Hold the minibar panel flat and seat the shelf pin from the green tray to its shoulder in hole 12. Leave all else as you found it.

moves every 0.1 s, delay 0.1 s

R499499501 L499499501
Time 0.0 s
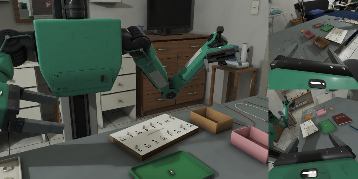C517 R459550371583536543540516410110e362590398 L587551485485534407406524524110e546600574

R499498501 L499497501
R499494501e500494500 L499493501e501494500
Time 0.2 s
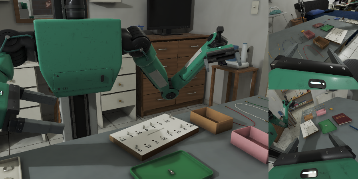C517 R459550371583536543540516410110e362590398 L587550485485534407406524524110e546600574

R499488500e500488500 L499488500e500488500
R499482501e501483500 L499483500e499483500
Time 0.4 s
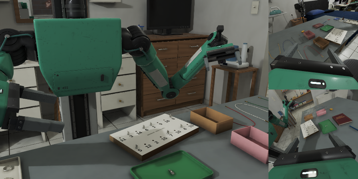C517 R459548371583536543540516410110e362589398 L587549485485534407406524524110e546599574

R499478501e501480500 L499478501e501480500
R499474501e501477498 L499473501e504477500
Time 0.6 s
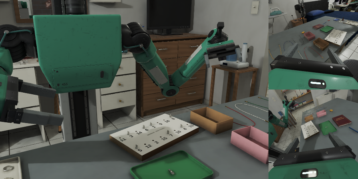C517 R459544372583536543540516410110e362586398 L587545485485534407406524524110e546595574

R499474500e501477498 L499473501e504477500
R499477500e501478499 L499477501e502478500
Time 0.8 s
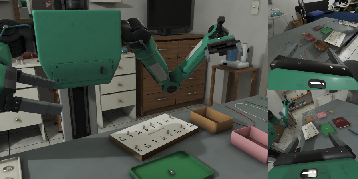C517 R459539372583536543540516410110e363581397 L587539485485534407406524524110e547590574

R499479501e500479500 L499479500e500479500
R499478501e500479500 L499478500e500479500
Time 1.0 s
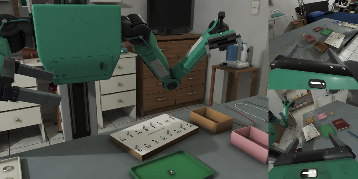C517 R459534371583536543540516410110e363576397 L587535485485534407406524524110e547586574

R499478501e501479500 L499477501e501479499
R499479501e501479500 L499478501e500479499
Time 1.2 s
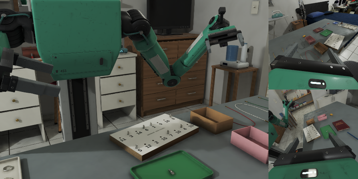C517 R459529371583536543540516410110e363572397 L587530485485534407406524524110e547581574

R499479501e500479500 L499479501e500479500
R499478500e500479499 L499478501e501479500
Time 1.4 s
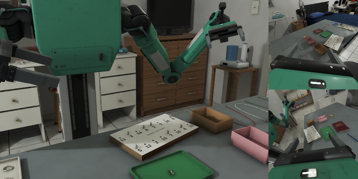C517 R459525372583536543540516410110e363567397 L587526485485534407406524524110e547577574

R499479500e501480500 L499478501e501479500
R499479501e501479500 L499478500e500479500
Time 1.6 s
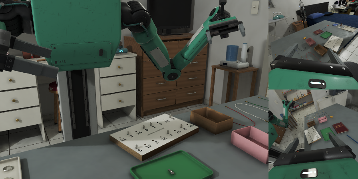C517 R459520371583536543540516410110e363563397 L587521485485534407406524524110e547572574

R499478501e500479500 L499479500e499479500
R498477501e500478500 L498478501e500479500
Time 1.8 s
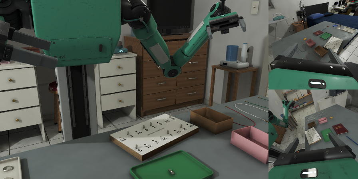C517 R459516371583536543540516410110e363559397 L587517485485534407406524524110e547568574

R498479501e500479500 L499478501e500479500
R499478501e500479500 L499478501e501479500
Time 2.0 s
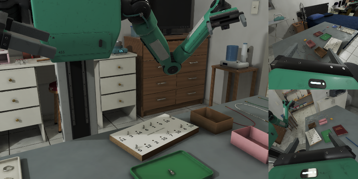C517 R459511371583536543540516410110e363554397 L587512485485534407406524524110e547563574

R499479501e501479500 L499478501e501479500
R499478501e501479500 L499478501e500479500
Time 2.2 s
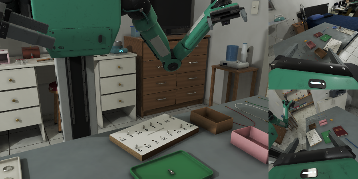C517 R459507371583536543540516410110e363549397 L587508485485534407406524524110e547559574

R499481501e500480501 L499481500e498480500
R499485500e500483503 L499485500e495483500
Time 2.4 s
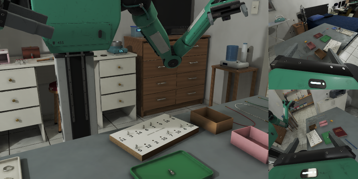C517 R459503372583536543540516410110e363545397 L587503485485534407406524524110e547554574

R499492500e500490502 L498491501e497489499
hold
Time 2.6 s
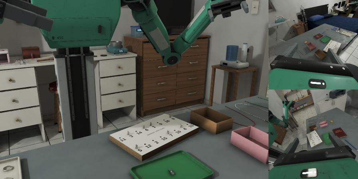C517 R459500371583536543540516410110e362541398 L587501485485534407406524524110e546550574

hold
hold
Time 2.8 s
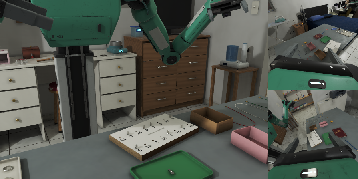C517 R459500371583536543540516410110e362540398 L587501485485534407406524524110e546550574

hold
L499498501
R498498501
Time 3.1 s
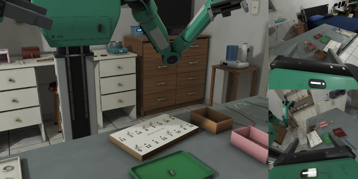C517 R459500371583536543540516410110e362540398 L587501485485534407406524524110e546550574

L499500499500501499500
L500502497499502497500
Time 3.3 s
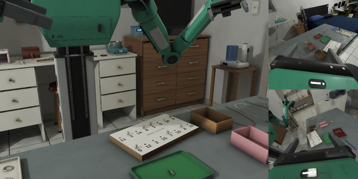C517 R459500371583536543540516410110e362540398 L587501485485534407406524524110e546550574

L500504494499503496500
L500506491498504495500
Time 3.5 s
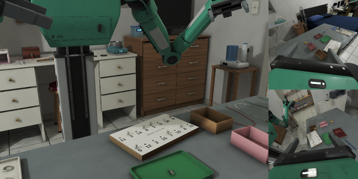C517 R459500371583536543540516410110e362540398 L587501484484534407407527526110e546550573

L499508489498505493500e502505490
L499511486498507492500e502507487
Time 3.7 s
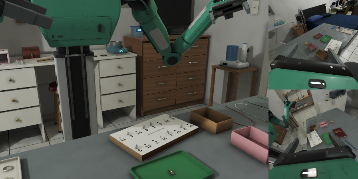C517 R459500371583536543540516410110e362540398 L587503481482533407409531529110e546551572

L499512483497508490500e504507485
L498514480497509489500e504507485
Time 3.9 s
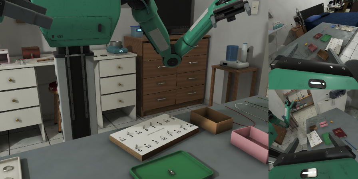C517 R459500371583536543540516410110e362540398 L587506478479533408413537533110e547552569

L497515478496510487500e504507483
L495516475495511486500e504507481
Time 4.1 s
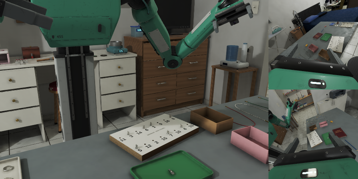C517 R459500371583536543540516410110e362540398 L587509473476533409419545538110e548554566

L494518471495512485500e505508479
L492519468494514483500e506508476
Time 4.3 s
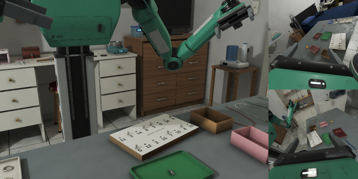C517 R459500371583536543540516410110e362540398 L586513468471532410428555542110e548555562

R499499501 L489519465493515482500e506507474
L486520463493516481500e506507473
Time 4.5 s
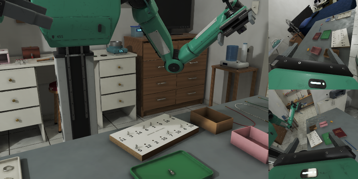C517 R459500371583536543540516410110e362540398 L585517460466532412441566547110e549557557

L483520461492517479500e506506471
L480520459490519478500e506506469
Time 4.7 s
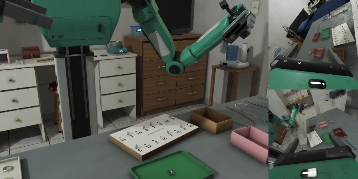C517 R459500371583536543540516410110e362540398 L582522452460533415457575549110e551559552

L476520457489520477500e506505468
L473520456488521476500e507503466
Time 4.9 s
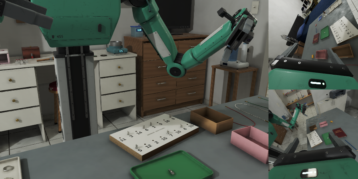C517 R459500371583536543540516410110e362540398 L577526442453534418477585548110e552560545

L470520455487522475500e507502465
L466519455486524474500e507501464
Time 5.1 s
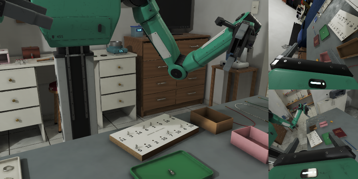C517 R459500371583536543540516410110e362540398 L572531433447536423500591542110e553561538

L463519456485525473500
L461518458483526473500
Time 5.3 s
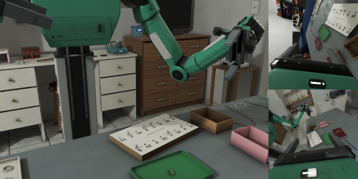C517 R459500371583536543540516410110e362540398 L564535423441539429525592530110e555561531

L459518460483527473500
L457518462482529473500
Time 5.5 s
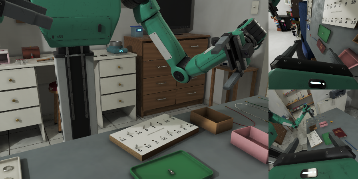C517 R459500371583536543540516410110e362540398 L556539413436543436547588512110e556561523

L456518464481530473500e506491461
L457518467481531474500e506489463
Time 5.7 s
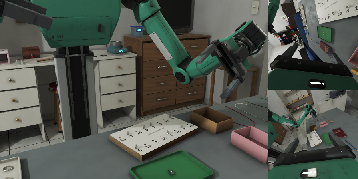C517 R459500371583536543540516410110e362540398 L547543405432548445563576489110e557560515

L458518471481532474500e506488463
L460519475481532474500e505487463
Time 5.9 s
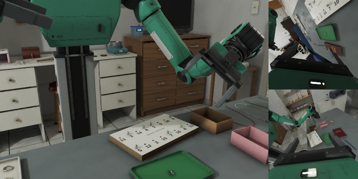C517 R459500371583536543540516410110e362540398 L538547398430555454571560463110e559557507

L462519478481533475500e505486465
L465519481481534476500e504484465
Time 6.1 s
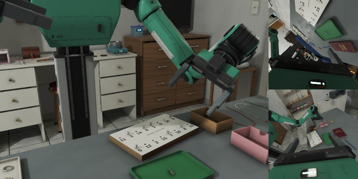C517 R459500371583536543540516410110e362540398 L530551392431562462569540439110e560555500

L469520483482535477500e504483466
L474520486484535477500e503482468
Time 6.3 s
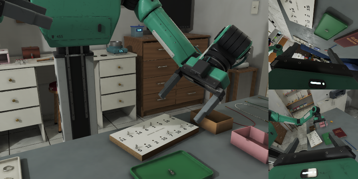C517 R459500371583536543540516410110e362540398 L522556388434569471556519419110e561552493

L478520489485534478500e503482470
L482519491486534479500e503481472
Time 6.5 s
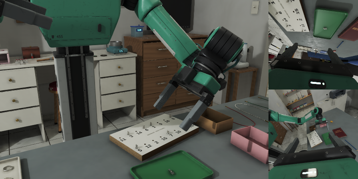C517 R459500371583536543540516410110e362540398 L517560385440577479535501406110e562548486

L487519492487534480500e502481473
L492517493489533481500e502481475
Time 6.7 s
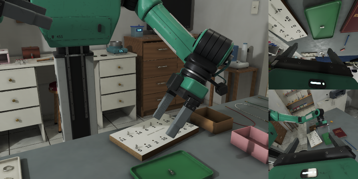C517 R459500371583536543540516410110e362540398 L513565383448584485509488401110e563544481

L496517494491532482500e501481477
L500515495492530484500e501481479
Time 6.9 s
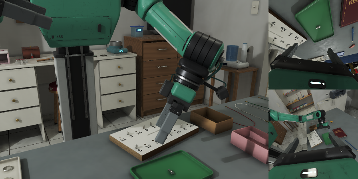C517 R459500371583536543540516410110e362540398 L512569381457590490483481403110e563540475

L502513496494529485500e501482481
L505512497495527485500e501483482
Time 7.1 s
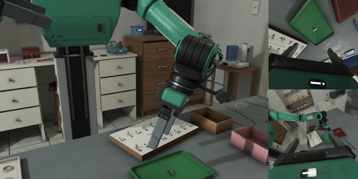C517 R459500371583536543540516410110e362540398 L512572380466594494460479411110e564536471

L507510497496525486500e500483484
L509509497497523488500e500484486
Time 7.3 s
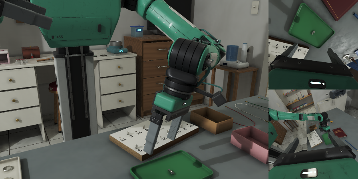C517 R459500371583536543540516410110e362540398 L513575379476597496441482421110e564533468

L509507497498521489500e499486487
L510506498499518490500e499488489
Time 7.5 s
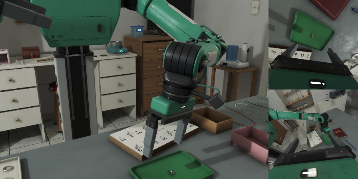C517 R459500371583536543540516410110e362540398 L515577378484599498427487433110e565529465

L509504498499515491500e499489490
L509503498500513492500e499491492
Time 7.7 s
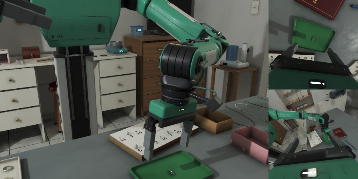C517 R459500371583536543540516410110e362540398 L517579378491600499419492443110e565526463

L508502499500511494500e499492493
L506501500500508496500
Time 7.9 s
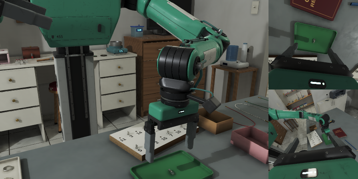C517 R459500371583536543540516410110e362540398 L519579377496600500413497450110e565524461

L504501500500505497500
L502500500500503498500
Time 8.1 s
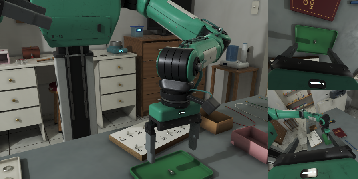C517 R459500371583536543540516410110e362540398 L520580377499600500411499455110e565523460

hold
hold
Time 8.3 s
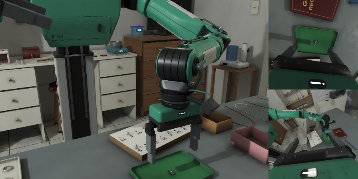C517 R459500371583536543540516410110e362540398 L520580377500600500410500457110e565523460

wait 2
L500499502
L500498503
hold
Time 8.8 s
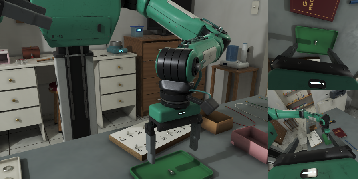C517 R459500371583536543540516410110e362540398 L520580377500600500410500457110e565523460

hold
L500500501500500500460
